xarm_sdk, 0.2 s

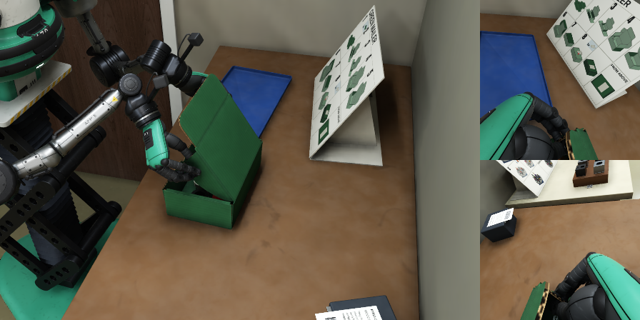R 522 -110 930, 71 29 -64, 10 -94 -32, 0, tips 14 39 124, 17 53 126, 4 53 125, -13 52 121, -27 49 109. L 522 109 936, 71 -28 -65, -9 -94 31, 0, tips 15 -39 124, 24 -52 124, 6 -53 125, -10 -43 56, -22 -42 51. Base. Camera 880 -891 1656, -24 73 -64, 95 31 0
right.set_servo_cartesian([522.3, -110.0, 930.3, -153.7, -44.5, -13.0])
right.set_gripper_position(0)
right.move_thumb(14.3, 39.1, 123.9)
right.move_index(17.0, 52.7, 126.0)
right.move_middle(4.0, 53.1, 125.2)
right.move_ring(-13.1, 51.5, 121.4)
right.move_little(-27.5, 49.0, 109.3)
left.set_servo_cartesian([521.6, 109.1, 935.8, 154.0, -44.0, 13.3])
left.set_gripper_position(0)
left.move_thumb(14.9, -39.2, 124.1)
left.move_index(23.8, -51.8, 124.1)
left.move_middle(6.5, -53.3, 124.9)
left.move_ring(-9.8, -43.2, 56.0)
left.move_little(-21.7, -41.8, 50.6)
base.move(0.0, 0.0, 0.0)

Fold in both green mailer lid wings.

right.set_servo_cartesian([508.4, -108.2, 909.7, -150.3, -51.9, -14.0])
right.move_thumb(18.2, 67.0, 111.1)
right.move_index(19.0, 31.7, 117.0)
right.move_middle(3.8, 48.4, 123.0)
right.move_ring(-12.4, 46.5, 120.0)
right.move_little(-27.5, 48.9, 109.3)
left.set_servo_cartesian([509.0, 106.3, 911.1, 151.2, -51.7, 13.9])
left.move_thumb(18.1, -66.7, 112.1)
left.move_index(21.3, -42.8, 120.2)
left.move_middle(4.6, -37.0, 116.4)
left.move_ring(-10.0, -43.5, 55.9)
left.move_little(-21.3, -41.8, 50.5)
